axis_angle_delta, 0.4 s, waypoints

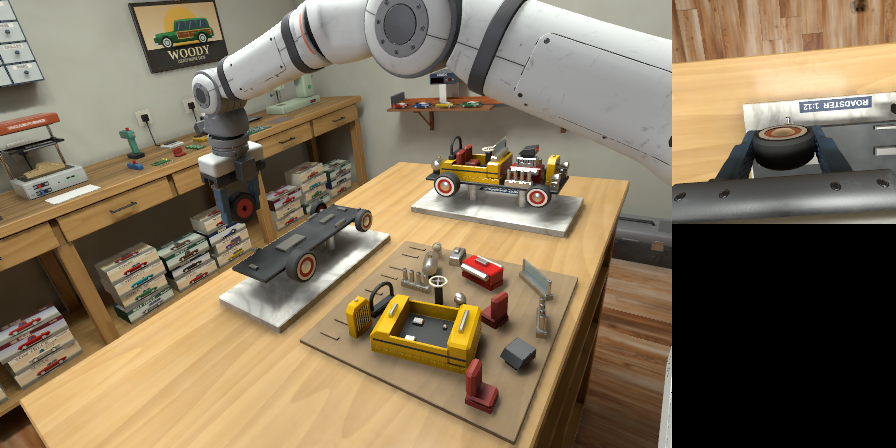R 826 7 175, 16 0 -99, 0 -100 0, 59. Camera 213 403 451, 62 -66 -43, -77 -62 -15

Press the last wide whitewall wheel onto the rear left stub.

position: 3.5 -0.6 -7.2; rotation: -0.03 -1.00 -0.01 0.6; gripper: 4.9
